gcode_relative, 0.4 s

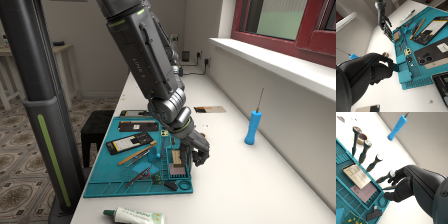R 367 -488 818, -13 -3 -99, 99 -4 -13, 24, tips 12 21 105, 20 57 105, 5 58 106, -8 34 55, -18 33 50. L 421 -120 842, -6 0 -100, -13 99 1, 0, tips 28 -65 79, 24 -89 104, 5 -33 54, -8 -32 49, -18 -31 46. Base. Camera 189 -866 1180, 25 86 -45, 96 -26 2

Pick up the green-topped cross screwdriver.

T1 G91 G1 X-0.2 Y-0.2 Z6.1 A0.0 B0.0 C0.0 S23.8
